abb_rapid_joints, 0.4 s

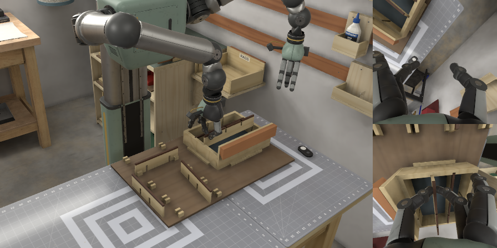R joints 110 14 -115 100 -63 21 -4, 485 -16 100, -9 8 -99, -100 0 9, 0, tips 0 -11 144, 23 78 145, 0 6 146, -23 78 145. L joints 136 48 -131 103 -79 27 80, 515 341 230, 0 1 -100, -55 84 0, 63, tips 0 42 145, 23 -100 131, 0 -39 147, -23 -103 129. Torso joints 846. Base. Camera 1341 -826 890, -65 54 -54, 62 79 4
T_ROB_R: MoveAbsJ [109.6,14.0,-114.8,99.9,-62.8,20.8,-3.7], vmax, fine, tool0;
T_ROB_R: g_MoveTo 0.0;
T_ROB_R: Set_thumb [0.0,-10.6,144.0];
T_ROB_R: Set_index [23.0,78.0,145.3];
T_ROB_R: Set_middle [0.0,6.4,146.2];
T_ROB_R: Set_ring [-23.0,78.5,145.0];
T_ROB_L: MoveAbsJ [136.2,48.2,-131.5,103.4,-79.4,26.6,80.2], vmax, fine, tool0;
T_ROB_L: g_MoveTo 63.2;
T_ROB_L: Set_thumb [0.0,41.6,145.1];
T_ROB_L: Set_index [23.0,-100.5,131.1];
T_ROB_L: Set_middle [0.0,-39.3,146.7];
T_ROB_L: Set_ring [-23.0,-102.6,129.1];
Set_torso [846.4];
Set_base [0.0,0.0,0.0];

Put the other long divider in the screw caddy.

T_ROB_R: MoveAbsJ [109.0,13.7,-114.9,99.3,-62.7,20.7,-3.7], vmax, fine, tool0;
T_ROB_R: Set_thumb [0.0,10.0,133.3];
T_ROB_R: Set_index [23.0,77.6,145.5];
T_ROB_R: Set_middle [0.0,-26.6,124.2];
T_ROB_R: Set_ring [-23.0,77.5,145.0];
T_ROB_L: g_MoveTo 63.8;
T_ROB_L: Set_thumb [0.0,42.4,145.1];
T_ROB_L: Set_index [23.0,-103.2,128.5];
T_ROB_L: Set_middle [0.0,-39.2,146.7];
T_ROB_L: Set_ring [-23.0,-102.6,129.5];
Set_base [0.0,-0.2,0.0];
